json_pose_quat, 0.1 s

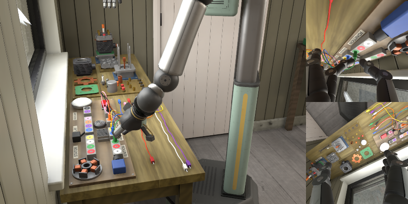R 546 40 455, 0 0 -100, 0 100 0, 126, tips 0 -75 145, 23 74 147, 0 74 147, -23 74 147. L 317 652 98, 53 -35 -78, 52 86 -3, 11, tips 0 15 144, 23 -90 139, 0 -14 146, -23 -91 138. Base. Camera -33 1587 686, 22 -88 -43, -97 -24 -1
{"right": {"position": [0.546, 0.040, 0.455], "rotation": [0.001, 0.000, -1.000, 0.001], "gripper": 0.126, "thumb": [0.000, -0.075, 0.145], "index": [0.023, 0.074, 0.147], "middle": [0.000, 0.074, 0.147], "ring": [-0.023, 0.074, 0.147]}, "left": {"position": [0.317, 0.652, 0.098], "rotation": [0.319, 0.248, 0.909, -0.103], "gripper": 0.011, "thumb": [0.000, 0.015, 0.144], "index": [0.023, -0.090, 0.139], "middle": [0.000, -0.014, 0.146], "ring": [-0.023, -0.091, 0.138]}, "base": [0.000, 0.000, 0.000]}

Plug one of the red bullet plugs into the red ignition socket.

{"right": {"position": [0.546, 0.040, 0.454]}, "left": {"position": [0.313, 0.657, 0.106], "rotation": [0.249, 0.293, 0.918, -0.096], "gripper": 0.013, "thumb": [0.000, 0.016, 0.145], "index": [0.023, -0.101, 0.131], "ring": [-0.023, -0.100, 0.132]}}
